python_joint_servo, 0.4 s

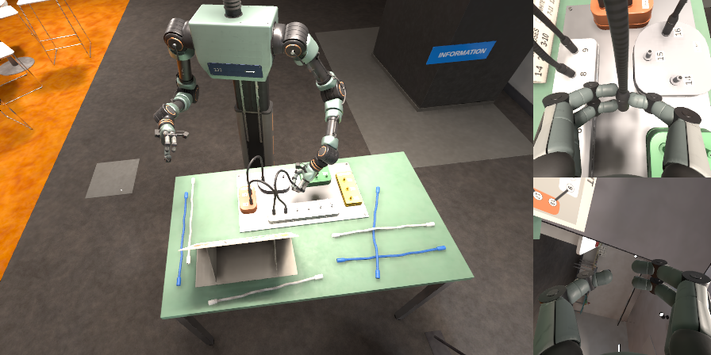R joints -14 11 128 51 -31 -59, 530 -165 422, 90 44 -1, -17 36 92, 23, tips 0 -20 129, 12 19 131, -12 20 131. L joints -19 34 95 73 -64 1, 361 279 91, 22 -59 -78, -97 -24 -9, 10, tips 0 15 129, 12 -13 130, -12 -12 130. Torso joints 887. Base. Camera 1174 339 1188, -61 -14 -78, -17 98 -4
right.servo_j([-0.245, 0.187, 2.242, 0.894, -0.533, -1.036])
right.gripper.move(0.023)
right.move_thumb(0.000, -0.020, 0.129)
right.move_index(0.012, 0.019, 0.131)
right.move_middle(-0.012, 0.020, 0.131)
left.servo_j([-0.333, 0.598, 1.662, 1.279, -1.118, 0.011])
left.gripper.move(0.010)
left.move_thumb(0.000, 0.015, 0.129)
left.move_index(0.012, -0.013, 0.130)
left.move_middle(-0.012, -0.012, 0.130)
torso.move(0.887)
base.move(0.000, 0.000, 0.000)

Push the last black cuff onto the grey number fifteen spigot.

right.servo_j([-0.247, 0.192, 2.244, 0.895, -0.529, -1.033])
left.servo_j([-0.335, 0.599, 1.665, 1.278, -1.118, 0.013])
left.gripper.move(0.000)
left.move_thumb(0.000, 0.001, 0.120)
left.move_index(0.012, 0.000, 0.123)
left.move_middle(-0.012, 0.000, 0.124)
base.move(-0.006, -0.008, 0.001)
